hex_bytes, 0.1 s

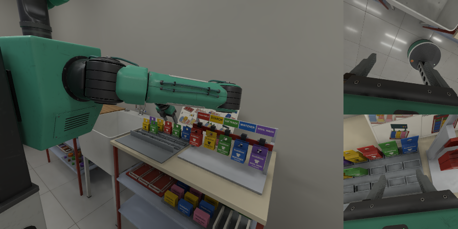R 11 303 913, 34 82 46, 80 1 -60, 70. L -752 106 1043, 0 100 0, 92 0 -38, 110. Base. Camera 481, 2 28 96, 100 -6 0

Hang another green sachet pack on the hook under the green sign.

7ED6D58328008008005E3800800800800800800000800800800
